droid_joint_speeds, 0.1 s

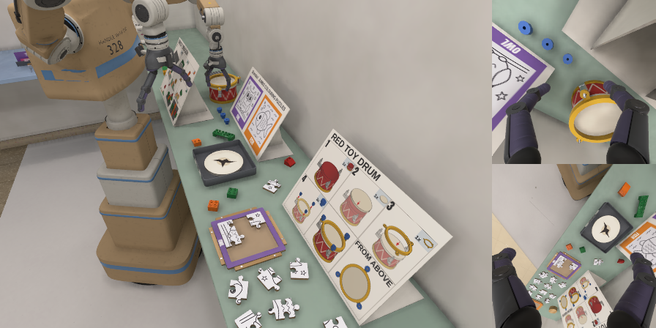R joints 140 38 -123 116 -74 33 101, 343 -289 346, 0 0 -100, 48 88 0, 126, tips 0 -94 132, 0 94 134. L joints 94 35 -113 102 -70 -1 132, 374 271 124, 0 1 -100, -91 40 1, 86, tips 0 56 146, 0 -47 147. Torso joints 581. Base. Camera 673 -1088 765, -10 77 -63, 99 11 -2

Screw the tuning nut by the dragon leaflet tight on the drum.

[-0.01, 0.01, 0.00, 0.00, 0.00, -0.01, 0.00, 0.00, 0.000, 0.000, 0.000, 0.000, 0.000, 0.000, -0.13, -0.24, -0.03, -0.11, 0.12, -0.11, 0.48, 0.45, 0.000, -0.027, 0.000, 0.000, 0.037, 0.000, 0.003, 0.000, 0.000, 0.00]
